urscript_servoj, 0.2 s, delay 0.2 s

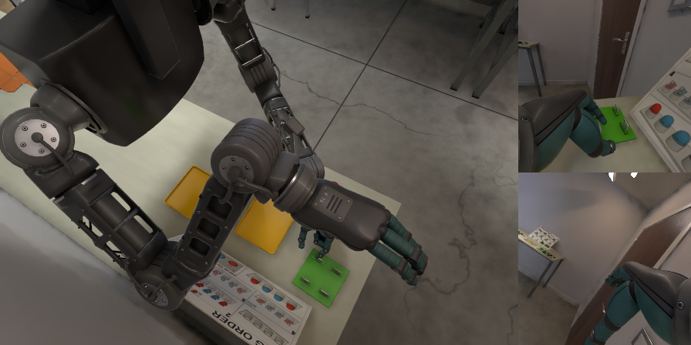R joints 48 13 -26 121 3 -98 30, 587 -119 521, 50 1 -87, 87 0 50, 96, tips 15 -12 123, 21 106 124, 4 106 125, -13 107 122. L joints 7 12 -38 92 23 -38 45, 485 -55 62, -3 -66 -75, -100 5 0, 20, tips 15 -22 124, 15 -71 125, 7 -43 75, -10 -40 66. Torso joints 468. Base. Camera 543 -289 995, -29 35 -89, 84 53 -7
servoj([0.8392, 0.2276, -0.4615, 2.1053, 0.0546, -1.7066, 0.5180]) # right
rq_move(0) # right
set_thumb([0.015, -0.012, 0.123]) # right
set_index([0.021, 0.106, 0.124]) # right
set_middle([0.004, 0.106, 0.125]) # right
set_ring([-0.013, 0.107, 0.122]) # right
servoj([0.1248, 0.2153, -0.6652, 1.6127, 0.3944, -0.6568, 0.7888]) # left
rq_move(202) # left
set_thumb([0.015, -0.022, 0.124]) # left
set_index([0.015, -0.071, 0.125]) # left
set_middle([0.007, -0.043, 0.075]) # left
set_ring([-0.010, -0.040, 0.066]) # left
set_torso([0.468])
set_base([0.000, 0.000, 0.0000])

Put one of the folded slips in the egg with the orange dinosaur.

servoj([0.8356, 0.2282, -0.4622, 2.1118, 0.0545, -1.7121, 0.5189]) # right
servoj([0.1178, 0.2172, -0.6658, 1.6186, 0.3912, -0.6585, 0.7907]) # left
rq_move(203) # left
set_index([0.015, -0.070, 0.125]) # left
set_base([0.081, 0.001, -0.0004])
